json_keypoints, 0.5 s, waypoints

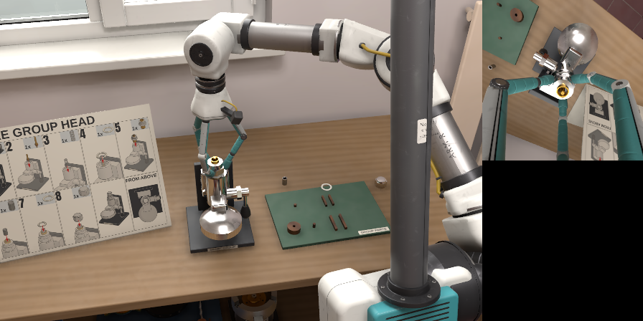R 570 180 189, 1 0 -100, 10 99 0, 29, tips 0 -21 198, 19 10 199, -18 11 199. Base. Camera -351 365 928, 76 -20 -61, -27 -96 -2
{"arm": {"points": [569.0, 179.5, 309.4, 567.2, 155.5, 189.3, 572.2, 204.5, 189.5], "thumb": [0.0, -21.3, 198.2], "index": [18.6, 10.5, 198.8], "middle": [-17.5, 10.7, 198.9]}, "base": [0.0, 0.0, 0.000]}

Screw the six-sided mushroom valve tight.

{"arm": {"points": [569.9, 180.7, 309.8, 568.0, 154.0, 189.9, 572.4, 206.6, 189.7], "thumb": [0.0, -23.6, 198.5], "index": [20.5, 11.7, 199.3], "middle": [-19.2, 11.9, 199.4]}, "base": [-0.1, 0.2, 0.000]}
